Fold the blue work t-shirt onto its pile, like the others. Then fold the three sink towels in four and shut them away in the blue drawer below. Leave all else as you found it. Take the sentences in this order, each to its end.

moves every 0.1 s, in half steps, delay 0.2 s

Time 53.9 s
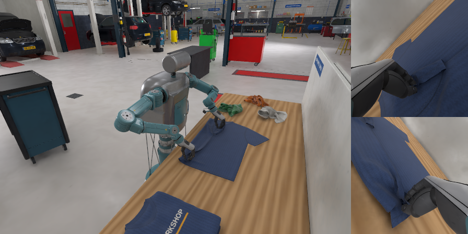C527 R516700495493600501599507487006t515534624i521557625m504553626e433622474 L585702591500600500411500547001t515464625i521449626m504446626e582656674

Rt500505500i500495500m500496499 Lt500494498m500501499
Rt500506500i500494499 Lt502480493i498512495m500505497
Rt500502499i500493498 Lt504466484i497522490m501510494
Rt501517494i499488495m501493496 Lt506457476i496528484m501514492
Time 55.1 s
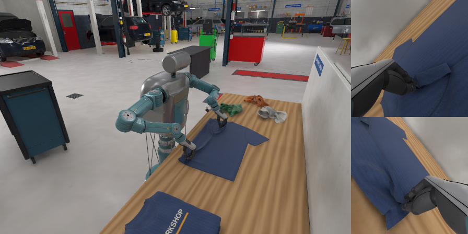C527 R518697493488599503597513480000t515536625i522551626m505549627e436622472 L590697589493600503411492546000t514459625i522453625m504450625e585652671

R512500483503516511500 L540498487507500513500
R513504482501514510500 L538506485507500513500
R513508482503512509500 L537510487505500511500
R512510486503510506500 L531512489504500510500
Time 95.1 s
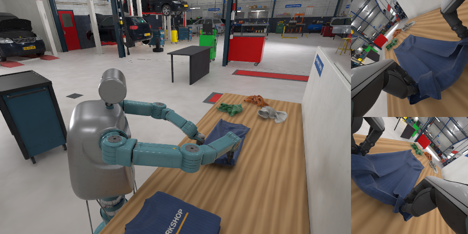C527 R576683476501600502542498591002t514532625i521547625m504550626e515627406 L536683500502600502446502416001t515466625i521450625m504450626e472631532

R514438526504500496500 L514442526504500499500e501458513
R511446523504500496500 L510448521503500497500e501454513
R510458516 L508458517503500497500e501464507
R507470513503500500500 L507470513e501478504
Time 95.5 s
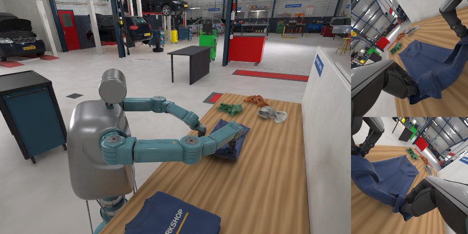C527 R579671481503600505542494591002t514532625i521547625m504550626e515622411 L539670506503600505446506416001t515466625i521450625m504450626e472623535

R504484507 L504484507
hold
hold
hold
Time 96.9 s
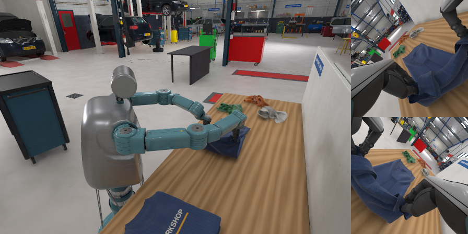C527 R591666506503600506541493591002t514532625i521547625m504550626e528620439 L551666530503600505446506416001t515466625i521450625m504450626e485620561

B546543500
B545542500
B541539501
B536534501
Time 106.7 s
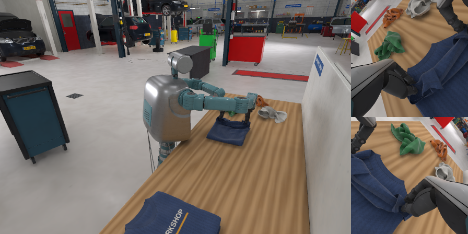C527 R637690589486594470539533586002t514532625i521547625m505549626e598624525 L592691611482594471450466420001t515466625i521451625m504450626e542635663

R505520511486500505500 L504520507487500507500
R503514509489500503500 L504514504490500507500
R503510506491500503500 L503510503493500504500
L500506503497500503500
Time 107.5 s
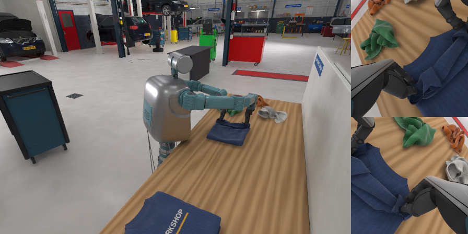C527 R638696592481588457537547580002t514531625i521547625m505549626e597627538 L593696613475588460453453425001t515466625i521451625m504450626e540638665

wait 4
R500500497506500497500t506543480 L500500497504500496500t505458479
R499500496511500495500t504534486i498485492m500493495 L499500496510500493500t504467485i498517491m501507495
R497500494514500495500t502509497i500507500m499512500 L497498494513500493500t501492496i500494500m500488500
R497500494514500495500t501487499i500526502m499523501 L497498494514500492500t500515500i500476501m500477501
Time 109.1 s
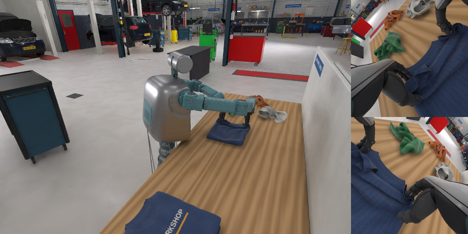C527 R637696590492598481541521589051t515514624i521580625m504580626e597627517 L592696611489598482447479418051t515486624i521420626m504421625e543636659

R497500494514500495500 L496500496513500493500
R497500494514500495500 L499500496513500493500
L499500496509500494500
hold
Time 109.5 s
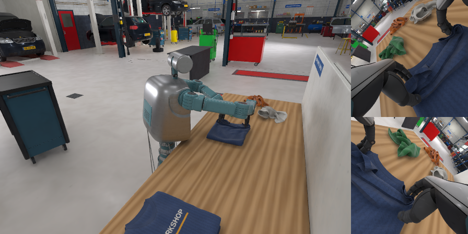C527 R637696589496599491541510591050t515514624i521579625m504579626e595628511 L592696611494599491446490416050t515486624i521421625m504421625e544636656

hold
hold
hold
hold
hold
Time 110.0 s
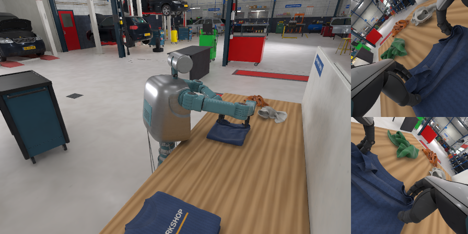C527 R637696589496600492541509591050t515514624i521579625m504579626e595629510 L592696610496600493446492416050t515486624i521421625m504421625e544636655

R500502500504500499500 L500502500501500499500
R500502500507500496500 L500502500506500497500
R499504499510500496500 L500504500510500496500e502508487
R500504500511500495500 L503504500511500492500
R501504501513500493500 L503504500513500490500e499516484
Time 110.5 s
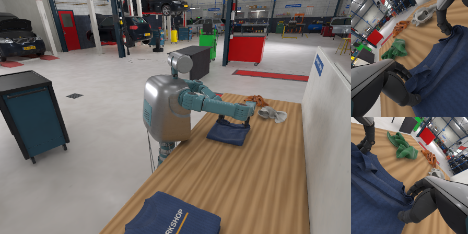C527 R637697589498600496541504591050t515514624i521579625m504579626e595630508 L592696611497600497446496416050t515486624i521421625m504421625e544636654

R501502504514500495500 L503502503514500492500
R500502506514500495500 L503504503513500493500e499516484
R501502507513500493500 L506502503511500492500
R504504510511500495500 L508502509510498493500e499514493
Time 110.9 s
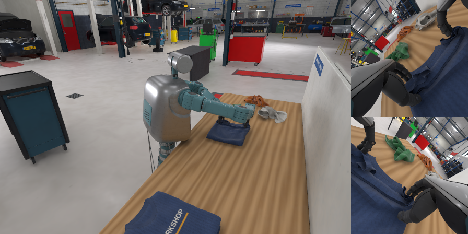C527 R637697590503600506541493591050t515514624i521579625m504579626e593631505 L593697611504600506446507416050t515486624i521421625m504421625e544639651

R505502514510500496500 L511502514507498496500e496514499
R509502524 L517504526504500499500e491516511
R513500537 L522500537e490514521
R515502544 L526502544
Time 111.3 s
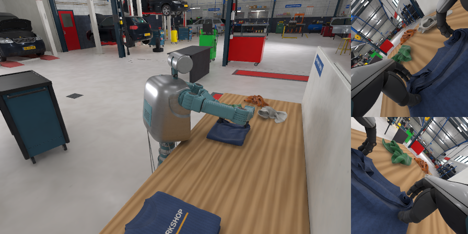C527 R639697594506599513541486590050t515514624i521579625m504579626e593633505 L595698615507599512447514416050t515486624i521421625m504421625e543642651

R518502544 L526502544
R518502541 L526502541
R516502540 L522502537
R516502537 L521502536
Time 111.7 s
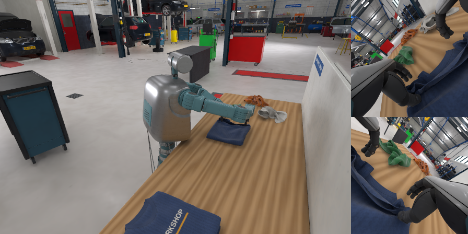C527 R642698603505599513541486590051t515514624i521579625m504579626e595635515 L601698624507599512447514416050t515486624i521421625m504421625e542643655

R515502533 L518502530
R512502524 L515502524e500490511
R508502517 L511502517e503486509
hold
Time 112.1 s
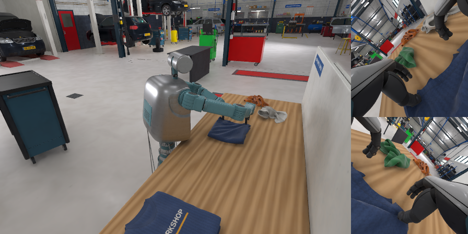C527 R645698610505599512541486590051t515514624i521579625m504579626e596636523 L604698630507599512447514416050t515486624i521421625m504421625e541642658

R501500504t500501500 L501500501
hold
hold
hold
hold
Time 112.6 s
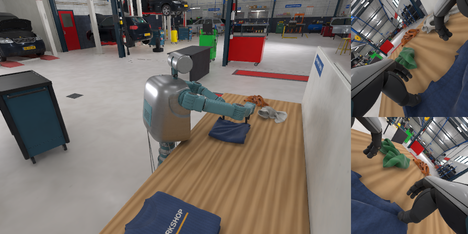C527 R646699611506599513541486590051t515514624i521579625m504579626e596637525 L605699631507599512447514416050t515486624i521421625m504421625e542640659

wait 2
R499500496t500502500 L499500499
R496500490
R492500486 L496500496
R490500484e500490480 L496498493
R492500483t500499500 L497498494499500499500
R492500483 L497500494
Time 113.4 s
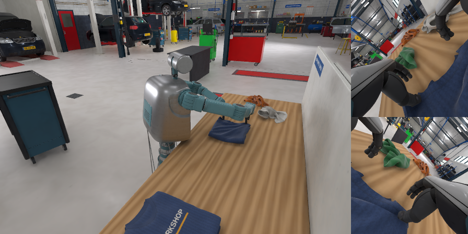C527 R644699609506599513541486590049t515515624i521579625m504579626e596636521 L605699631507599512447514416050t515486624i521421625m504421625e542641659

R495500486 L497500497
R496500490
hold
R499502499 L500500500
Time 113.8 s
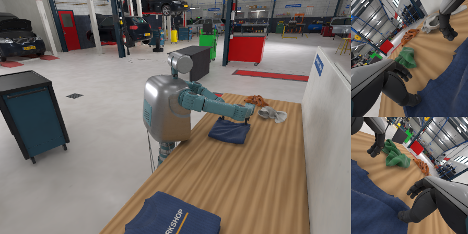C527 R643698606506599513541486590050t515514624i521579625m504579626e596635518 L604698630508599511447514416050t515486624i521421625m504421625e541641659

hold
hold
hold
R500488500499500501500t500498500i500501500m500501500 L499488499499500501500t500502500i500498500m500498500
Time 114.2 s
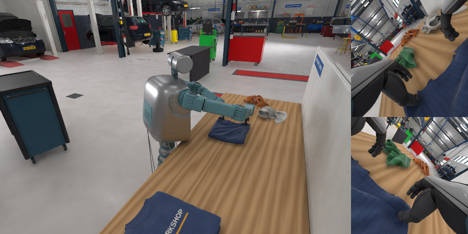C527 R643699605506599513541486590050t515514624i521579625m504579626e596635518 L604698630508599511447514416050t515486624i521421625m504421625e541641659

R500476500496502501500t500496500i500504500m500504500 L499474499496502504500t500504500i500496500m500496500
R499464499494502503500 L497464494493502504500
R496460496490500504500 L495462489491500506500
R495464489490500504500 L490464481493500504500
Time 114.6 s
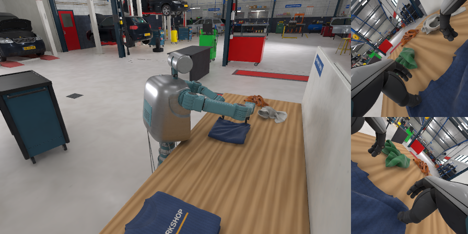C527 R643694605505599510542489590056t515512624i521582625m504582626e596632518 L604694629506599508446510416056t515489624i521418625m504418625e542639660

R490472484493500504500 L483472474496500504500
R486478474494500503500 L478480468496500504500
R484484469 L477486467
R486490471496500501500 L479492470497500503500e504496490
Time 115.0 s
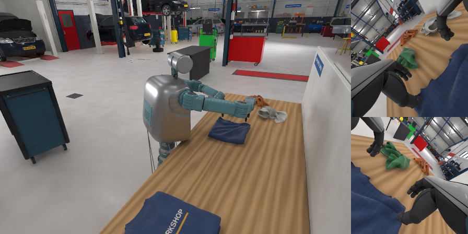C527 R641688601502600504542495591057t515511624i521583625m504583626e596628515 L600687624503600504446505416058t515490624i521417625m504417625e542637660

R489496477 L483498477e504496490
R493498487 L492500489
hold
hold
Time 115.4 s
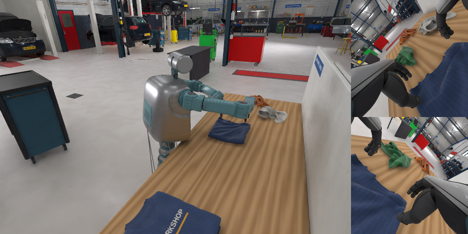C527 R638686596502600502542497591058t515511624i521583625m504583626e596627510 L597686619501600503446503416058t515490624i521417625m504417625e543636658

hold
hold
R496514504 L496514499
R493528507e501506507 L492528500
R491536508e500510508 L489536500499498499500
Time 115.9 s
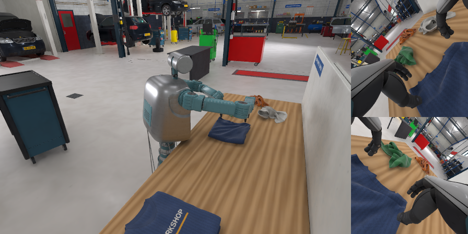C527 R638687597501600502542497591058t515511624i521583625m504583626e596627510 L597687619501600503446503416058t515490624i521417625m504417625e543637658

R491536508500498500500e500512508 L489536500
R490536507 L490534498
R491534506 L492534500
R494520503 L494520500
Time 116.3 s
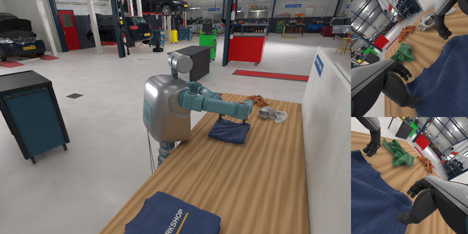C527 R636695598501600502541497591058t515511624i521583625m504583626e596629512 L594695618502600502447503416058t515490624i521417625m504417625e542641658

hold
R500500500
hold
hold
R499504501 L500506500499500501500
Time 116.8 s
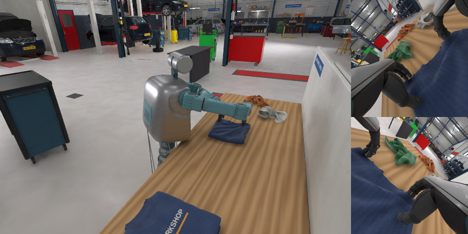C527 R635698598501600502541497591058t515511624i521583625m504583626e596631513 L593698618502600502447503416058t515490624i521417625m504417625e541643658

R499514501 L500512500
R500522500 L500518500
R500524500 L501520501
R500524500 L500522500
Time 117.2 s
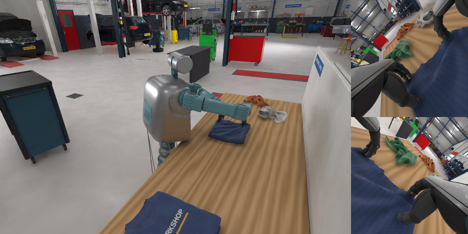C527 R635700599501600502541497591058t515511624i521583625m504583626e595632513 L593700618501600502447502416058t515490624i521417625m504417625e541644658

R500524500 L500520500
R500522500501500501500
L500504500
R500514497
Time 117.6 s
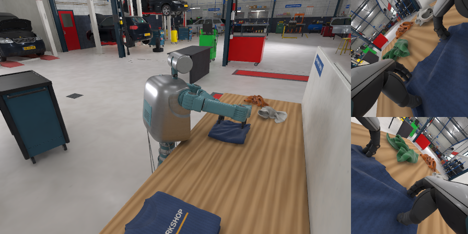C527 R635703599501600503541497591059t515509624i521583625m504583626e595634514 L593703618502600501447502416058t515490624i521417625m504417625e540646657

R500512497 L501506501501500501500
R500510497t501502500m500500499
Li501499500
hold
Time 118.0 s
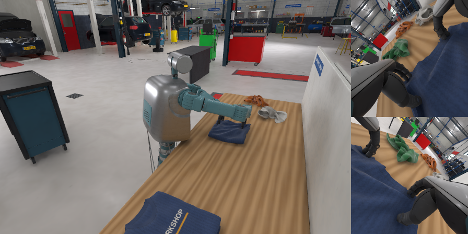C527 R635703599501600502541498591059t515510624i521583625m504583625e595634514 L593703618501600502447502415058t515490624i521417625m504417625e540646657

Rt501502501
hold
Rm500500501
Lt500500501i500500501
Rt501503500
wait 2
Lt500498500m500501500
Lt501492499i499504499m500503500
Lt501486498i499508499m500505499
Lt501486498i499509499m500506499
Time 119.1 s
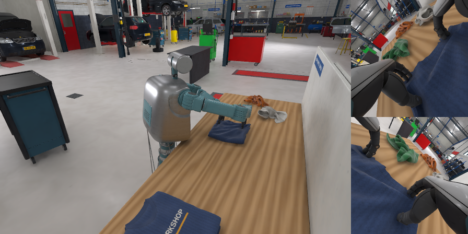C527 R635703599501600502541498591058t515510625i521583625m504583626e595634514 L593703618501600501447502415056t515489625i521417626m504417625e540646657

Rm500500499 Lt500490499m500505499
Lt500495500i500504500m500505500
Lt500498501
Lt500499500i501501500
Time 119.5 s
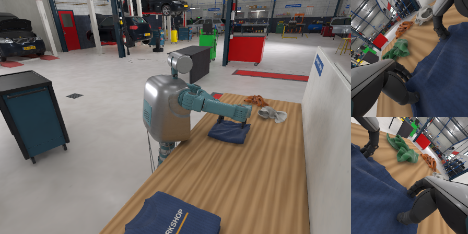C527 R635703599501600502541498591058t515510625i521583625m504583625e595634514 L593703618501600502446502416040t515479624i520425625m504423624e540646657

Rt501503500m500500501 Lm500502501
Lt500499500m500502501
hold
hold
Lt500499500
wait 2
R499510499500500500500
R499510499496500501500m500500499 L501506501499502501500
R497510497491502503500 L501508501494502503500t499500500
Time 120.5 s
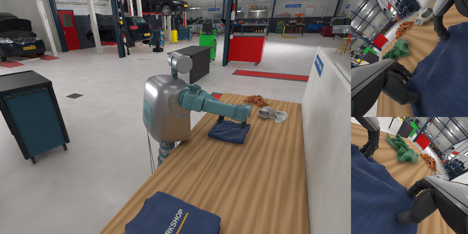C527 R635703599501600502541498591058t515510624i521583625m504584626e595634514 L593703618501600502447502415039t515480624i521426625m504426626e540646657

L500506500494500503500
hold
R500508497499500501500
R500510497t502501500m500499501
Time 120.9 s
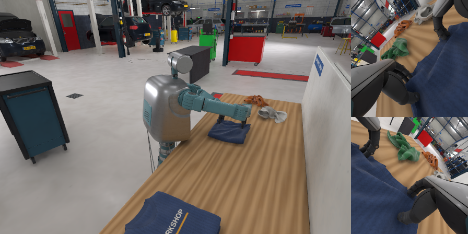C527 R635703599500600498542502591057t515512624i521584625m504584625e596633516 L594703618500600499446499416039t515480624i521426625m504426626e540646658

Rt502500500 L500508500
hold
Rt502500500
Rt501499500i500499500
hold
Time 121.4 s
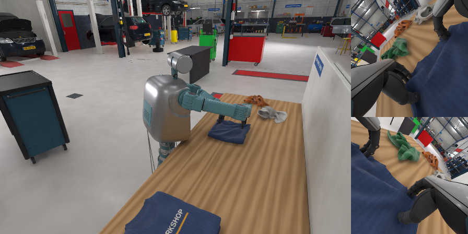C527 R635703599500600498542502591057t515511624i521583625m504583625e596633516 L594703618500600499446499416039t515480624i521426625m504426626e540646658

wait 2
R497510494t500505500i500495500m500495500 L499506499t501491499i500505500m500504499
L499506496t502478495i499513497m500508497
R497510491i500495500m500495500 L497506494t503466489i499521494m500513496
R497512491t500505500i500495500m500495500 L496506496t504465486i499522492m500514496
R497512491i500495500m500495500 L497506497t503474489i500517494m500511497
R496510493t500504500i500495500m500495500 L499506496i500516495m500509498
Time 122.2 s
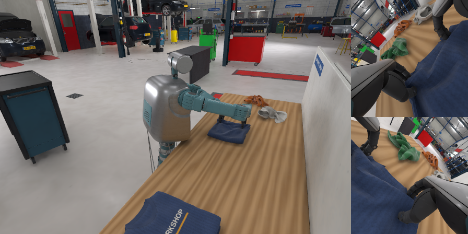C527 R635703598499600498542502591049t515515624i521579625m504579625e596633515 L593703618500600499446499416009t517461620i520438622m504435623e540646658

R496510493t500504500i500495500m500495500 L497506494t502478490i500518494m501509498
R497512491t501504500i500495500m500495500 L496506496t502477489i499519493m501510497
R496512490t501504500i500495500m500495500 L494506494t502476489i499520493m501511497
R496510490t501504500i500495500m500495500 L496508493t502476488i498521492m500512496
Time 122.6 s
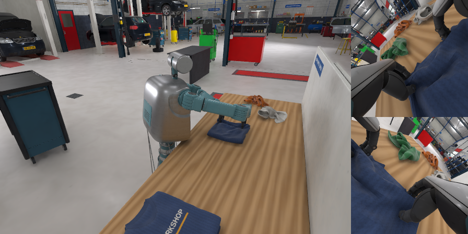C527 R634703597499600498542502591041t514518624i521574625m504573625e595633514 L593703617500600499446499416006t517459620i522439623m505438623e540646657

R497510491t501504500i500495500m500495500 L496508493t502475488
R497512491i500495500m500495500 L496508493t502474487i498522491m500513496
R497510491t500503500i500494500m500495500 L494508494
R496510490t500503500i500494500m500495500 L494508494t503473486i500523490
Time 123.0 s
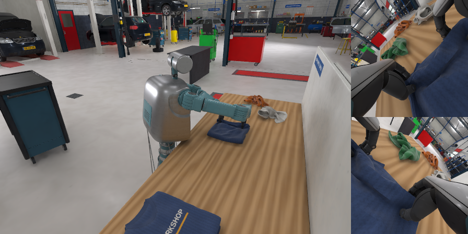C527 R634703596499600498542502591032t515522624i521570626m504568625e595633513 L592703616500600499446499416005t517459621i520439624m504439624e540646656

R496512490t500503501i500494500m500495500 L496508493m501513495
R496512490t500503501i500493500m500495500 L496508493i498523490
R496510490t501504501i500493500m500495500 L496508493
R496512490t501505500i500492499m500494500 L496508493t502472485
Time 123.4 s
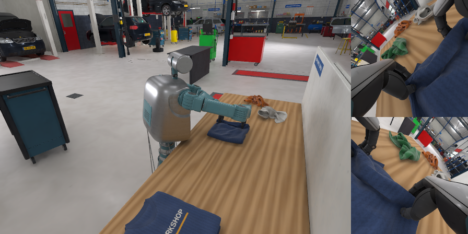C527 R633703595500600498542502591024t514525624i521565626m504564626e595633512 L592703615500600499446499416005t518460621i524440624m505440625e540647656

R496512490t501506500i500491499m500494500 L494508491t502470485i491519492m499514494
R496512490t501507500i500491499m500493499 L494508491
R497512489i500497499m500493499 L496506493i492520491
R497512489t501510498i499491497m500495498 L494508494t504470485i497524490m501514494
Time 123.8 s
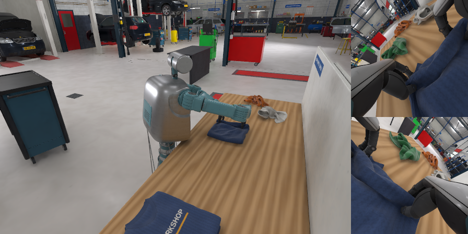C527 R633703594500600498542502591017t514528625i522559627m504560627e595633511 L591703614500600499446499416004t516460622i523441625m503440625e540647655

Rt503525491i498481492m500489495 L496508496i499524489
R497512491t505537483i498473488m501485492 Lm502514494
Rt505539481i498472487m501484493 Lt504469484i498525489
Rm501486493 Lm501515493
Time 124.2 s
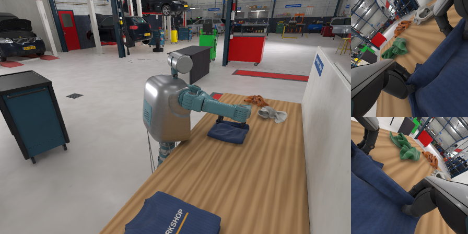C527 R632703593499600498542502591009t515532624i520555625m504557625e595633510 L591703614500600499446499416004t517460622i523441625m503441625e540647655

L499506499m501515493
Rt505539481i498473486m500485493 Lt504468483
Li497525488m502515493
hold
Rt505540480i497473486m500484492
hold
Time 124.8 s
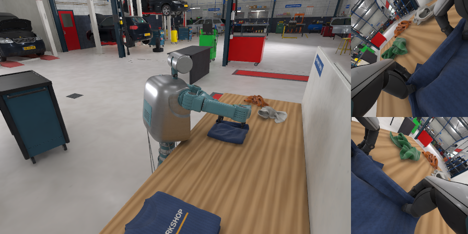C527 R632703593499600498542502591008t515532625i521554626m505556626e595633510 L591703613500600499446499416004t516460623i522442626m504441626e540647655

R499508496500500500500 L497504497
R497498491m496486493 L496494493
R496486487503500500500 L493482490503500500500
R496470484504500499500 L492466489504500499500
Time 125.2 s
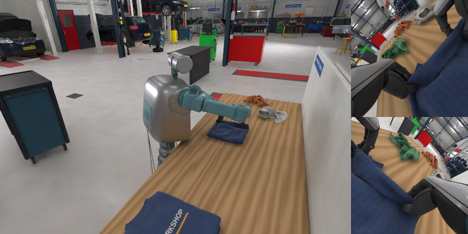C527 R632702593500600499542501591007t515532625i522553626m509554625e594632509 L590702613500600499446499416004t517461623i522442626m505441626e540647655

R495458483506498497500 L492458486506500497500m500515493
R495456486506498497500i496473486 L493458487
R496462487506500497500 L493464490504500499500t504467483
R497472491504500499500 L493472493e507480493
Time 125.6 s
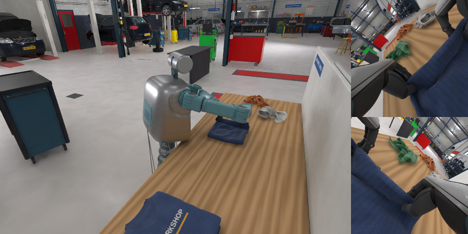C527 R631695590501600502541497591007t515532625i522553626m508554625e593629503 L589694610501600502446502416004t516461623i522442625m504442626e542644653

R497482494503500500500t505541480m497485493 L496480496503500500500e507482496
R500490497 L499492499t504466482i497525488e503490497
hold
hold
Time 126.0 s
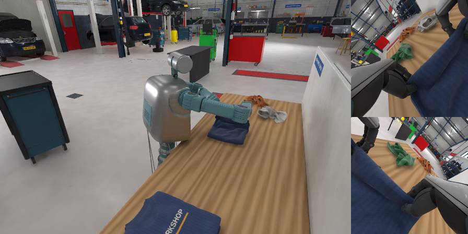C527 R630691588502600504541495591007t515532625i522552626m509554626e592628500 L588690609502600504446504416004t516460623i522442626m503442626e543641652

Lm502516492
L500500500
hold
hold
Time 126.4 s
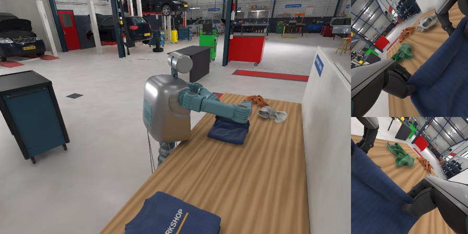C527 R631690588502600504541495591007t515532625i522552626m509554626e592628500 L588690609502600504446504416004t517460623i522442626m506442626e543641652

hold
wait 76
R499492499501496499500 L499492499501496499500e506484497
R497482494501492499500 L497482497501492496500e511468495
R497472491503494500500 L497472494503494497500e513458493
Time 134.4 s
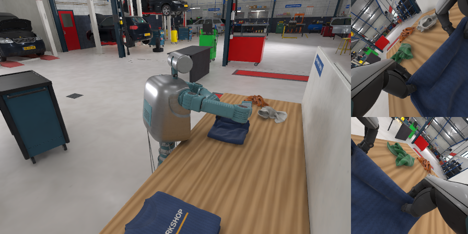C527 R630690588502600505541495591007t515532625i522552626m509554626e592628500 L588689609502600504447505415004t517460623i522442626m507442626e543640652

R497466491504498499500 L497466494504498499500e511454495
R496458490506502497500 L496458496504502499500e510450496
R494454491506504497500 L496454496506502497500e509448497
R496452490506504497500 L497452497506504497500e507446493
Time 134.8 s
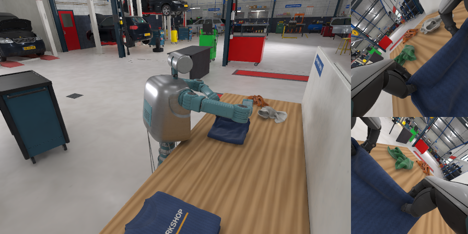C527 R630683587503600508539492592007t515532625i522553626m509554626e591625496 L587682608504600507449508415004t517460623i522442626m507442626e546630651

R497452491506504497500 L497454497506504497500e504448496
R497452491506504497500 L499452499506504497500e503450494
R496454493506504497500 L499454499506504497500e502452493
R496452493506504497500 L500452500506504497500e499452496
